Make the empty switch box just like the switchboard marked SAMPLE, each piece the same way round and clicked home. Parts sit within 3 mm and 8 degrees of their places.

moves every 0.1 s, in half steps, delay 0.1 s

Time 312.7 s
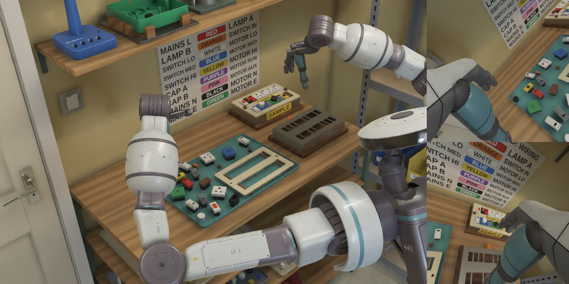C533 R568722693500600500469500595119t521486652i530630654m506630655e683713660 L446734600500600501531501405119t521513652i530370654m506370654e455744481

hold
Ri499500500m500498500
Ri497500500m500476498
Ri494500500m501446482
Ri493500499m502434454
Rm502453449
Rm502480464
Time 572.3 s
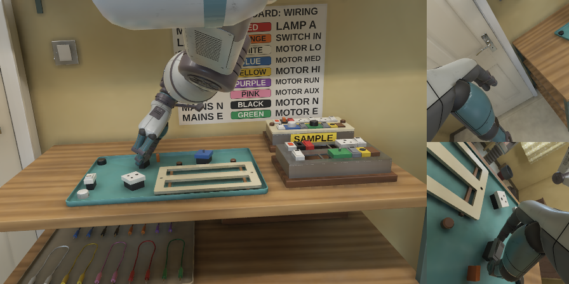C518 R443591508458590514470501405023t521528653i522589654m508554590e499514425 L301527419499600500503500400119t521514652i530370654m506370654e295537300

Rm500500496
Rt502516497m500500496
Rm500500496
R500486500
R500464498m500500496
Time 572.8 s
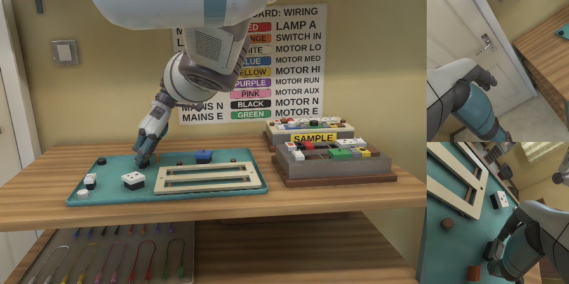C518 R443591508459590514470501405023t521528653i522588654m509554583e500514426 L301528419499600500503500400119t521514652i530370654m506370654e295537299

R510438498496504499500e554488502
R525422494492514497500e577486501
R548422489486528496500m500501498e600492493
R567438484481540493500e614504481
R582458480479548493500e620514472
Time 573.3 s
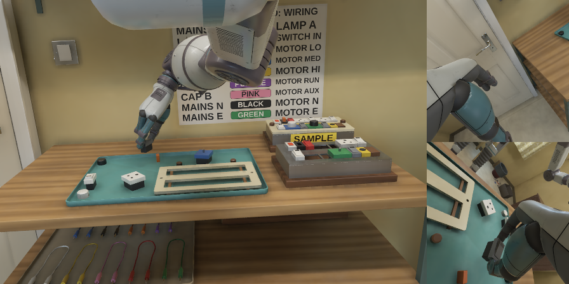C518 R450575506464592514457496410023t521528653i522588654m509555579e521512424 L301527419500600501503501400119t521514652i530370654m506370654e295537299

R584472478479550493500e617518465
R586478481481552493500e613514458
R584486480481552491500e608512456
R584488478483554491500e604508451
R584492478485554492500e601506447
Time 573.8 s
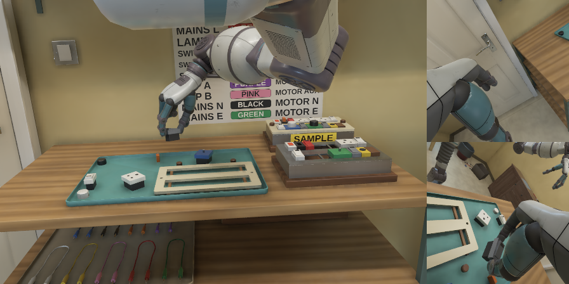C518 R473569500479597511419489443024t521528653i522588654m509555579e550515414 L301528419500600500503500400119t521514652i530370654m506370654e295537299

R586490481487554492500e599498444
R584496478487554490500
R584496480491554491500
R584492482494552489500
R584498478494552489500
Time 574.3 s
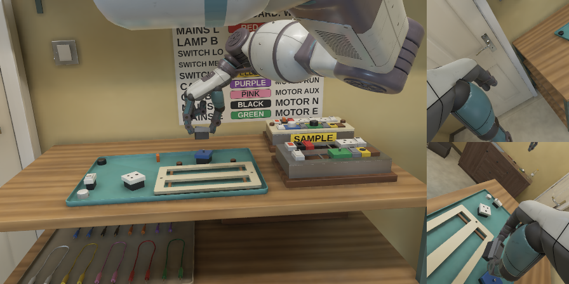C518 R496567495494599509401495488024t521528653i522588654m509555579e573513399 L301527419500600501503501400119t521514652i530370654m506370654e295537299

R582498478496554489500
R582496480498554488500e577470435
R582498480500554488500e572466436
R582498480502554488500
R582502478502554488500
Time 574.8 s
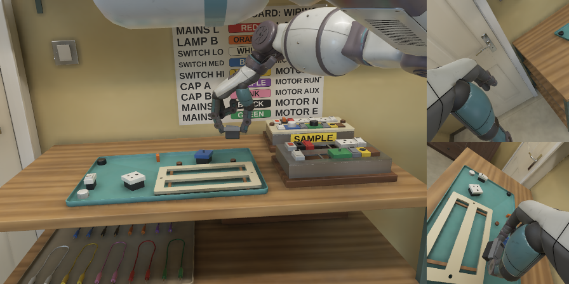C518 R517567489508599506407506535024t521528653i522588654m509555579e592507383 L301528419500600501503501400119t521514652i530370654m506370654e295537299

R582500480506554487500
R584500480506554485500
R582502480508552485500
R582502480510552485500
R582504480510552485500
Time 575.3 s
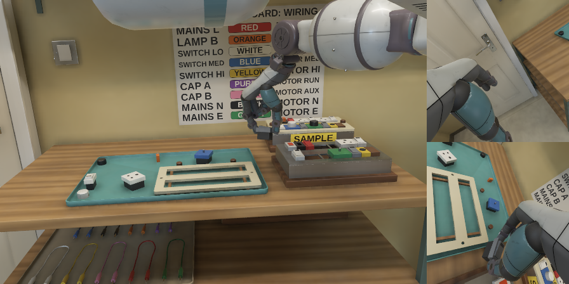C518 R537566485522598504431512571024t521528653i522588654m509555579e603501368 L301527419500600501503501400119t521514652i530370654m506370654e295537299

R582504480512552486500
R582506480515552484500e522484461
R584510480515552482500
R580510482515548484500
R569514482514544486500
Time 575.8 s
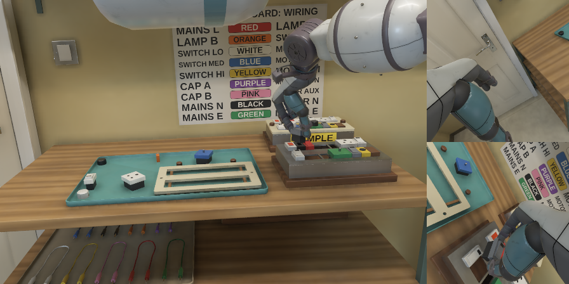C518 R560568479536593502475508597024t521528653i522588654m509555579e609498358 L301527418500600501503501400119t521514652i530370654m506370654e295537299

R559518485514536486500
R546524491512528488500
R531528495507518491500
R517530496503510494500
R504522499
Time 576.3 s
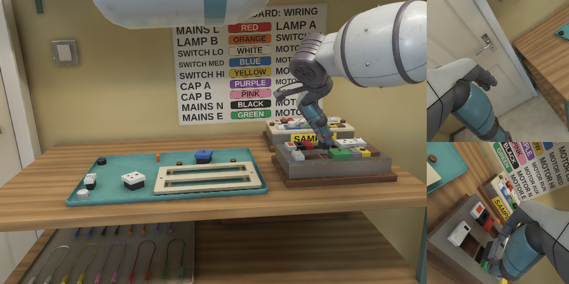C518 R571574476544590501497500600024t521528653i522588654m509555579e609500355 L301527419500600500503500400119t521514652i530370654m506370654e295537299

R500512500
hold
hold
hold
R498504498
R496506497498500498500
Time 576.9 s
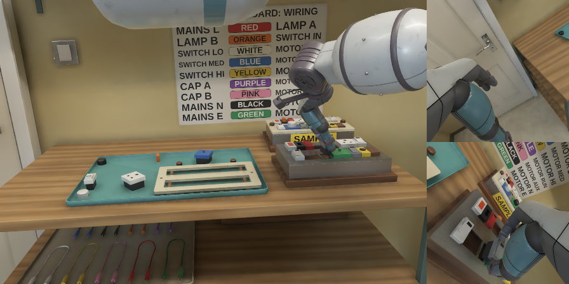C518 R571575476544590501498500600024t521528653i522588654m509555579e609501355 L301527419499600500503500400119t521514652i530370654m506370654e295537299

R496508497
R498510500
R500512498
R500512500
R502510500
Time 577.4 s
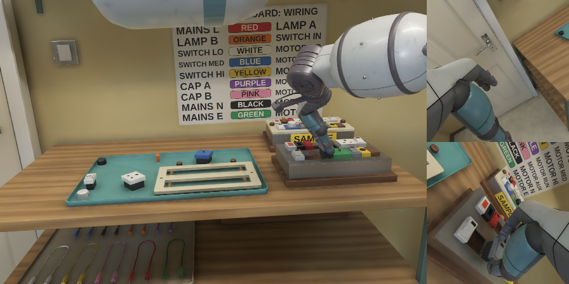C518 R571577476545589500498501600024t521528653i522588654m509555579e609502355 L301527419499600500503500400119t521514652i530370654m506370654e295537300

R500514500 L500500500
R500516500
R500514500
R500512500
R500516500
